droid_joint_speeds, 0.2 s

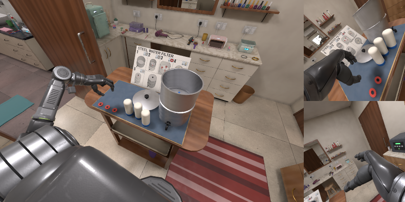R joints 12 50 71 139 -98 91 -105, 280 -369 1373, 75 60 -29, 67 -67 32, 96, tips 15 -12 123, 21 106 124, 4 106 125, -13 107 122, -28 104 102. L joints -13 49 43 95 91 -79 -51, 355 536 995, 25 -17 -95, -81 50 -30, 46, tips 15 -16 124, 23 -77 125, 6 -77 125, -10 -40 66, -22 -39 60. Torso joints 380. Base. Head 30 48. Camera 57 73 1472, 58 32 -75, 50 -87 2

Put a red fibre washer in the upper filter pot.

[0.00, 0.00, 0.00, 0.00, 0.00, 0.00, 0.00, 0.00, 0.000, 0.000, 0.000, 0.000, 0.000, 0.000, 0.000, 0.000, 0.000, 0.000, 0.000, 0.000, 0.000, 0.000, 0.000, 0.04, 0.33, -0.29, -0.58, -0.26, -0.07, -0.19, 0.52, 0.000, 0.000, 0.000, 0.000, 0.000, 0.000, 0.000, 0.000, 0.000, 0.000, 0.000, 0.000, 0.000, 0.000, 0.000, 0.000, 0.000, 0.000, 0.00, 0.00, 0.00]
